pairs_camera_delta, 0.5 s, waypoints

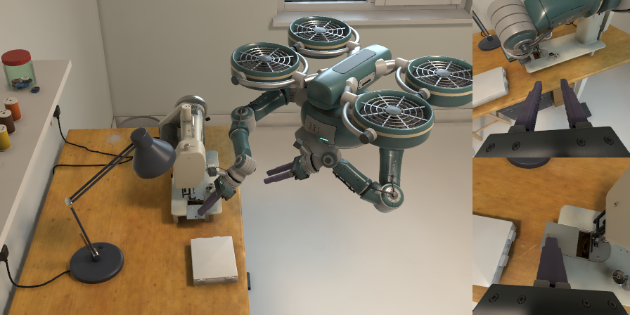R -117 181 2006, -64 70 33, -22 -57 79, 0. L 111 65 1999, -83 29 48, 26 -57 78, 34. Camera 1396, 0 -81 -59

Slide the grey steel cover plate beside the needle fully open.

R: position x=+3 y=+31 z=-24 rotation rx=+0.3 ry=+0.4 rz=-0.7 | L: position x=+1 y=+0 z=+0 rotation rx=+0.1 ry=+0.1 rz=+0.0
